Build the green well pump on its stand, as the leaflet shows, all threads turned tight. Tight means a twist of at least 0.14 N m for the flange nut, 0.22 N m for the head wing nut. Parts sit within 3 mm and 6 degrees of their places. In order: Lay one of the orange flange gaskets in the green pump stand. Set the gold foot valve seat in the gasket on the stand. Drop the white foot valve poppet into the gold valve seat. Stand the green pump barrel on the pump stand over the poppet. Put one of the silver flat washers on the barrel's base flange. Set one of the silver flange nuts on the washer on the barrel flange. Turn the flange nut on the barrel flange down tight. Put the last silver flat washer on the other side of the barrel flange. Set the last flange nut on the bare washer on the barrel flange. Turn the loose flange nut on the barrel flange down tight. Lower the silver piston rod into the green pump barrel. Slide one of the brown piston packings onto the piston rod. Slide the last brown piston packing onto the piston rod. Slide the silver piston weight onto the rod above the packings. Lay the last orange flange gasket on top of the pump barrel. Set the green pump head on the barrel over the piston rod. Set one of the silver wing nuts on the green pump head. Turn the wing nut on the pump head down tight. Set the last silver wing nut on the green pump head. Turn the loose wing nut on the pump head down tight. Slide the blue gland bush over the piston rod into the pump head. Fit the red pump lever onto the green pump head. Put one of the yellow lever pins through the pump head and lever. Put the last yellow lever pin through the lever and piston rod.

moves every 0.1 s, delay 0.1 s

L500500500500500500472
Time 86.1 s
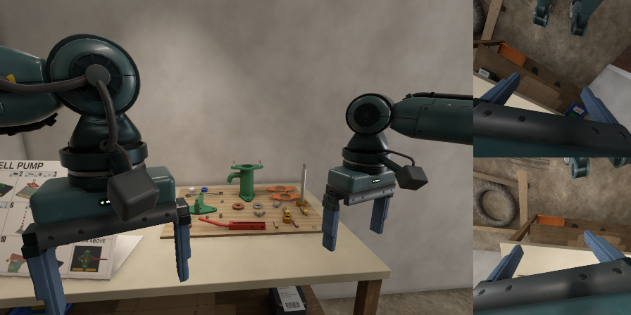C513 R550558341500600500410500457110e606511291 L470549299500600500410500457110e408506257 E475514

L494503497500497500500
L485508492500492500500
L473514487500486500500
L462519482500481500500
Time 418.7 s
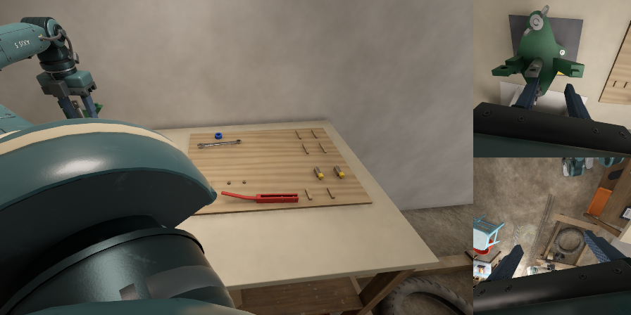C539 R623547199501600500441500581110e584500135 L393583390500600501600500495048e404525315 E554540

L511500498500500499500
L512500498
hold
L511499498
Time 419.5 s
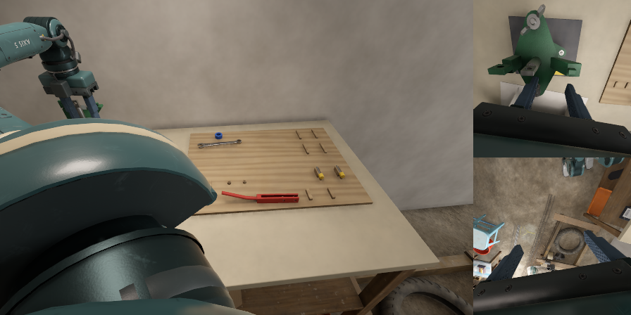C540 R623547199501600500441500581110e584500135 L393582389500600501600501495047e404524314 E554540

R502501499 L499463505502499498500
L507457508503497499500
L525470522506494500500
L542490534509491500500
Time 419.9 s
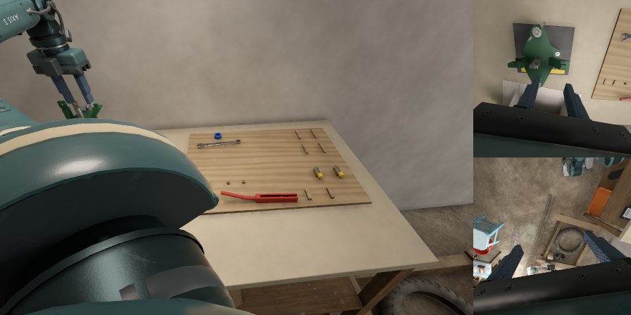C539 R623547199501600500441500581110e583500136 L396567394501600507600499499044e406520317 E554540

L549512539510489500500e509507516
L546528537510489501500e508513516
L536543530509492501500
L528552523507494501500
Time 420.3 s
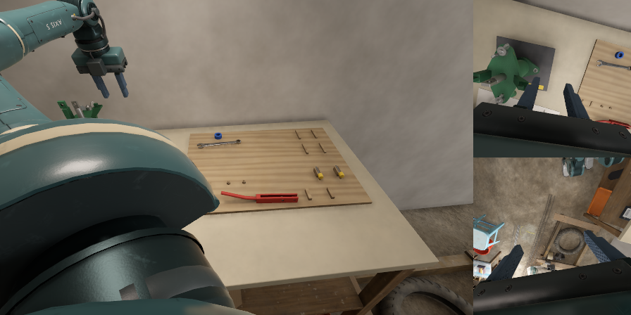C539 R622547199500600500441500581110e583500136 L415577409498598520599499513044e409524323 E554540

L521553516505495500500
L516548513504496500500
L511536509503498500500
L508526507502498500500
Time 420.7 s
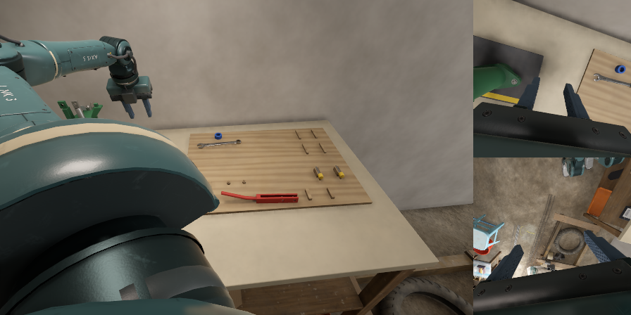C539 R622547199500600500441500581110e583500135 L422597415497597525598499519044e412528328 E554540

L505513504502499500500
L502504501
hold
hold
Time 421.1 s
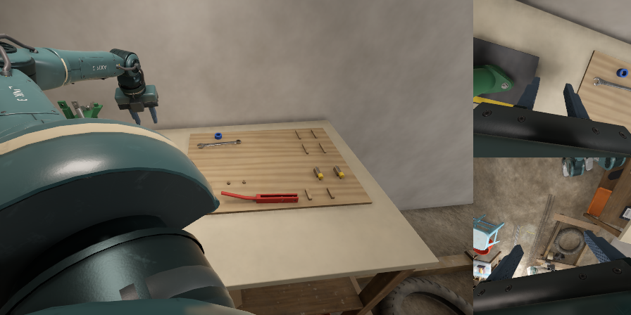C539 R622547199500600500441500581110e583500136 L423600416496596527598498520044e413529329 E554540

B501499500
B508495501
B521488502
B535480503
B544475503
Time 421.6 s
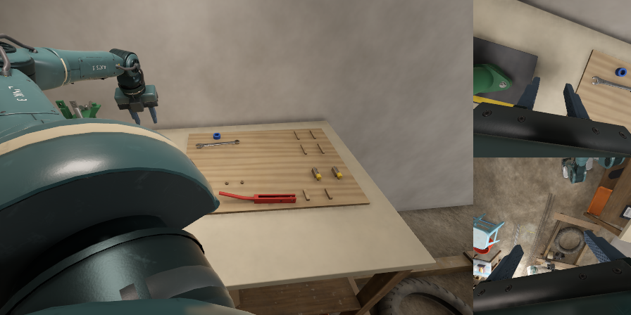C539 R623547199501600500441500581110e587500136 L424600416497596527598498519044e417529330 E554540

B544475503
L499500500 B537479503
B524486503
hold
